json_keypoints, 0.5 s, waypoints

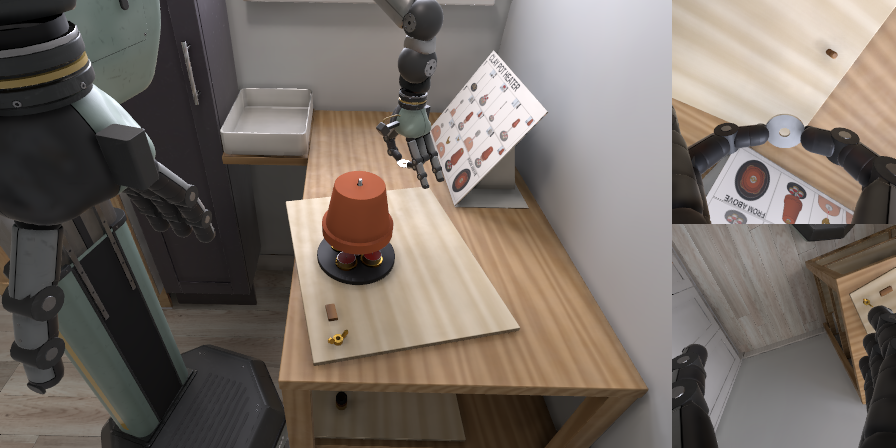R 375 -278 410, 0 0 -100, 0 100 0, 126, tips 0 -75 145, 23 74 147, 0 74 147, -23 74 147. L 498 407 135, 1 0 -100, -80 60 -1, 23, tips 0 22 129, 23 -92 138, 0 -19 131, -23 -92 138. Base. Camera 587 -430 642, -22 73 -64, 95 30 1
{"right": {"points": [375.3, -278.4, 530.1, 374.7, -351.4, 410.1, 374.8, -205.3, 410.1], "thumb": [0.0, -75.3, 145.1], "index": [23.0, 73.7, 146.7], "middle": [0.0, 73.7, 146.7], "ring": [-23.0, 73.7, 146.7]}, "left": {"points": [496.9, 407.3, 255.0, 480.4, 420.2, 134.9, 514.8, 394.2, 135.2], "thumb": [0.0, 21.9, 128.7], "index": [23.0, -92.0, 138.0], "middle": [0.0, -19.0, 130.5], "ring": [-23.0, -92.0, 138.0]}, "base": [0.0, 0.0, 0.000]}

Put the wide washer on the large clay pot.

{"right": {"points": [376.0, -278.8, 529.8, 375.4, -351.8, 409.7, 375.5, -205.7, 409.8], "index": [23.0, 73.6, 146.8], "middle": [0.0, 73.6, 146.8]}, "left": {"points": [465.1, 250.2, 348.5, 453.5, 258.6, 228.5, 476.4, 241.4, 228.5], "thumb": [0.0, 19.0, 127.4], "index": [23.0, -92.1, 138.0], "middle": [0.0, -14.7, 128.5], "ring": [-23.0, -92.5, 137.7]}, "base": [0.0, 0.2, 0.000]}
